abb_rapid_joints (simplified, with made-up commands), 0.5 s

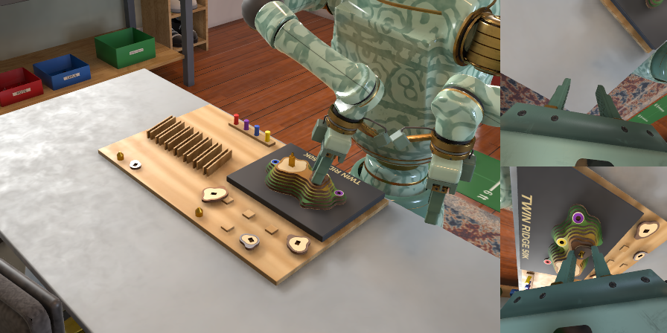R joints 109 -14 -105 85 -125 105 -69, 430 102 92, 19 -20 -96, 72 70 0, 30. L joints 117 81 -102 129 127 -108 23, 397 354 144, 0 0 -100, -86 -52 0, 48. Torso joints 220. Base. Camera 1154 757 755, -53 -64 -56, -78 62 3
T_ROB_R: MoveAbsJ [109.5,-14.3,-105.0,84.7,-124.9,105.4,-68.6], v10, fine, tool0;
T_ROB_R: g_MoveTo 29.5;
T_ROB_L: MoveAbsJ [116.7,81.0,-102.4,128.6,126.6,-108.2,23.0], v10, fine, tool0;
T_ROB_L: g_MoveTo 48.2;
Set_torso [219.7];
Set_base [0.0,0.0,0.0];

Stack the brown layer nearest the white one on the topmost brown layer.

T_ROB_R: MoveAbsJ [109.6,-14.4,-104.9,84.7,-124.8,105.5,-68.7], v10, fine, tool0;
T_ROB_R: g_MoveTo 44.5;
T_ROB_L: MoveAbsJ [116.7,81.1,-102.3,128.6,126.7,-108.3,23.0], v10, fine, tool0;
Set_base [0.1,-0.2,0.0];
